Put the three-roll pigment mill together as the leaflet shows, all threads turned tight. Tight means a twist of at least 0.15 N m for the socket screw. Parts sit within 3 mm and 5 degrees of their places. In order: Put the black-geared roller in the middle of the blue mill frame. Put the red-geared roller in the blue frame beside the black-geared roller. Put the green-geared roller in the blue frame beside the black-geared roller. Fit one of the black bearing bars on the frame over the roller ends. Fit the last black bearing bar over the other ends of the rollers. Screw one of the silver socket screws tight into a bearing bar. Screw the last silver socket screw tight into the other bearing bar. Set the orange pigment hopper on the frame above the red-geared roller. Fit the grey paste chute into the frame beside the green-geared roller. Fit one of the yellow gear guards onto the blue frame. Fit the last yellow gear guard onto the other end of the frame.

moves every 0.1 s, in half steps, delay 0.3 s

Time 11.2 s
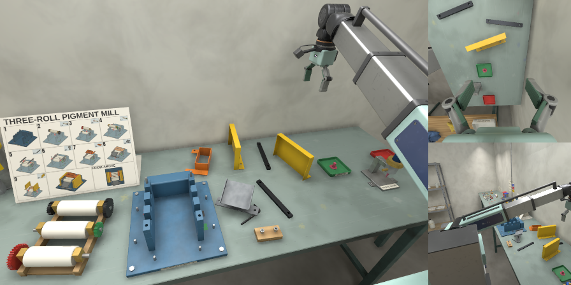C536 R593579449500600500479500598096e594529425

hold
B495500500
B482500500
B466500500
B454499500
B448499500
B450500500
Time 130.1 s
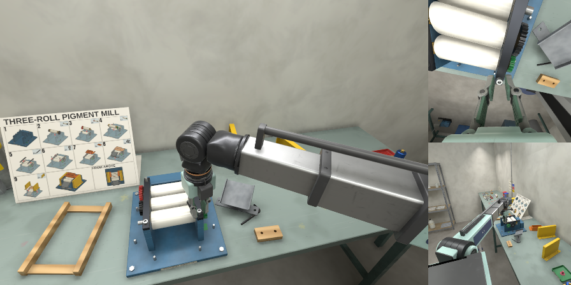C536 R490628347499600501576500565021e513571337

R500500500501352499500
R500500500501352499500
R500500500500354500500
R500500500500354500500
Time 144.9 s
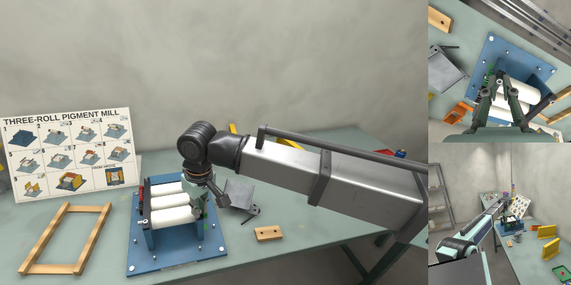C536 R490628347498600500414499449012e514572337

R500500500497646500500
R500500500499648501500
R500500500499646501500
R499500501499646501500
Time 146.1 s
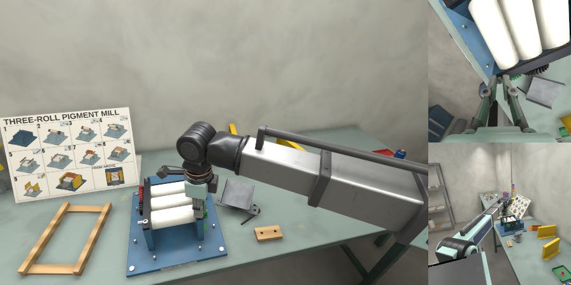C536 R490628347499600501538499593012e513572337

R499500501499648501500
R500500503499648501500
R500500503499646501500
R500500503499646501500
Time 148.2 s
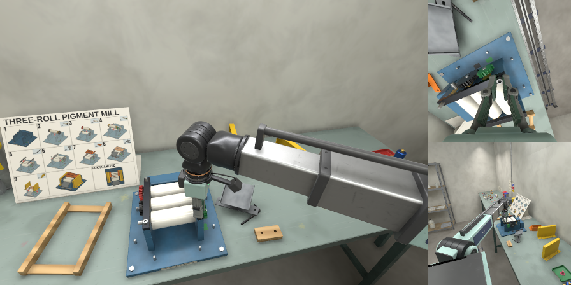C536 R490628347499600500480500402012e513572337

R499500499501356499500
R499502499500354500500
R500500500500354500500
R500500500501354501500
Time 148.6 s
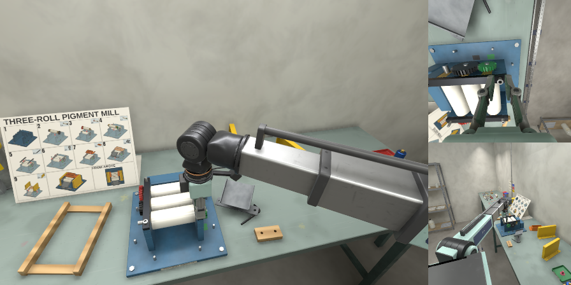C536 R490628347500600500539500408021e513572337

R500500500503354500500
R500500500503352500500
R500500500501352499500
R500500500501354499500
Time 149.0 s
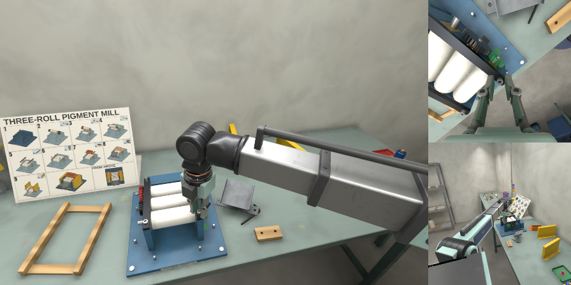C536 R490628347499600500594501467021e513572337

R500500500501354499500
R500500500501354499500
R500500500501354499500
R500500500501354499500
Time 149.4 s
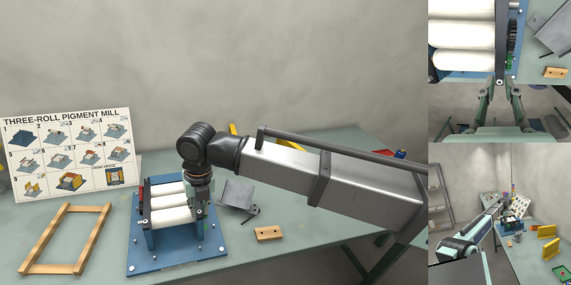C536 R490628347499600501588500548021e513572337

R500500500500354500500
R500500500500352500500
R500500500501352501500
R500500500503354500500
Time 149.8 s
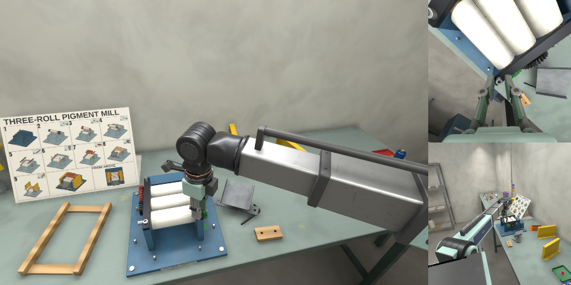C536 R490628347499600501524499597021e513572337

R500500500503354500500
R500500500501354499500
R500500500501354499500
R500500500501354499500
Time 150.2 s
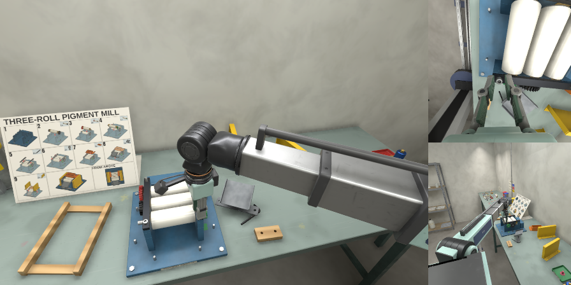C536 R490628347498600501444499583021e514572337

R500500500500354500500
R500500500500352500500
R500502500500352500500
R500502500503354500500
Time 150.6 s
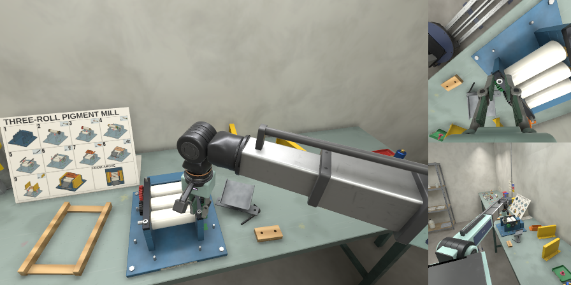C536 R490628347499600500401499514021e513572337

R500500500503378500500
R500500500501422501500
R500500500500464500500
hold
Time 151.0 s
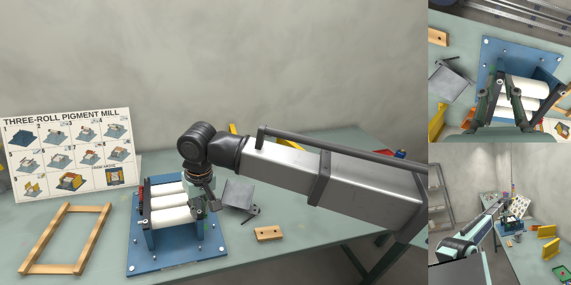C536 R490628347499600500423499436021e513572337

hold
hold
R500500500500546500479
R500500500499594501500
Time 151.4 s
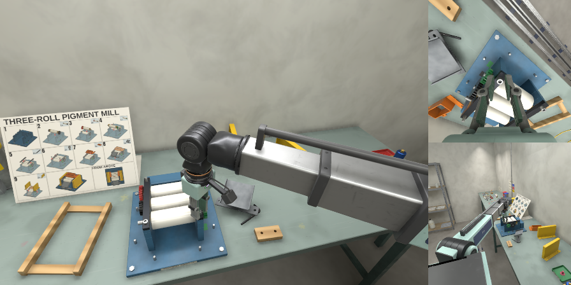C536 R490628347499600500441499420021e513572337

R500500500499630501500
R500500500499642501500
R500500500497644500500
R500500500497646500500
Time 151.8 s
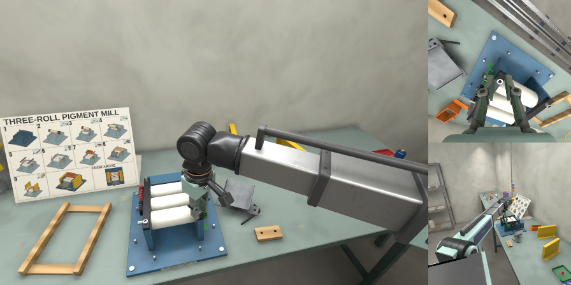C536 R490628347499600500419499441012e514572337

R500500500497646500500
R500500500500648500500
R500500500500648500500
R500500500500648500500
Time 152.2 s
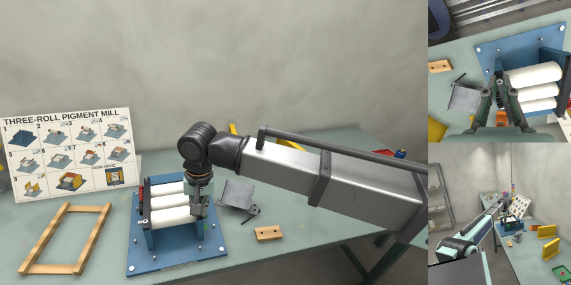C536 R490628347499600500402499518012e514572337

R500500500500646503500
R499500501500642503500
R499500501500616503500
R499500501501588501500
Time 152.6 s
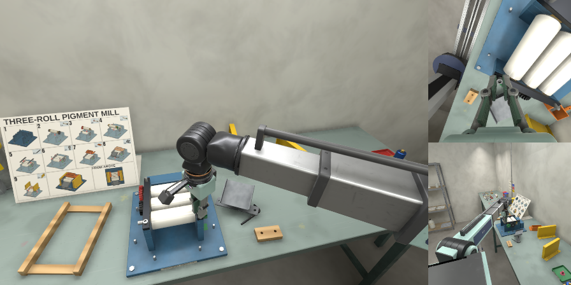C536 R490629347500600500448500585012e513572337

R499500501501564501500
R499500501501554501500
R499500501501550501500
R499500501501554501500
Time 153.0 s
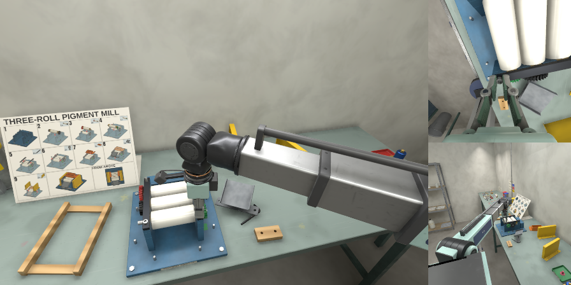C536 R490629347500600500509500600012e513572337

R499500501501580501500
R499500501501604501500
R499500501501602501500
R499500501501582501500
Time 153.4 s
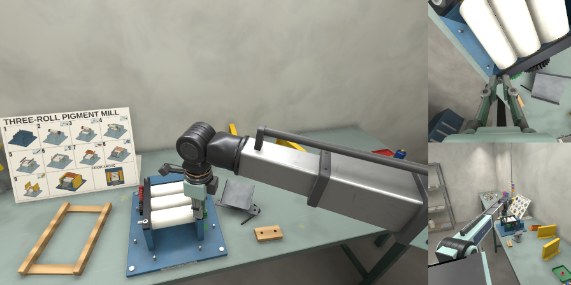C536 R490629347500600500538500592012e513572337

R500500500500484500500
hold
hold
hold
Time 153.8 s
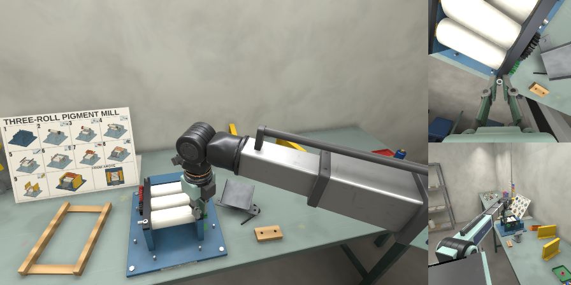C536 R490629347500600500578500562012e513572337

hold
R500500500500544500500
R500500500500584500500
R500500500500584500500
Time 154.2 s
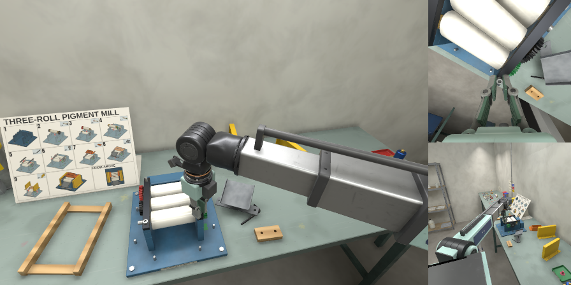C536 R490629347500600500564500577012e513572337

R500500500500552500500
R500500500500522500500
hold
hold
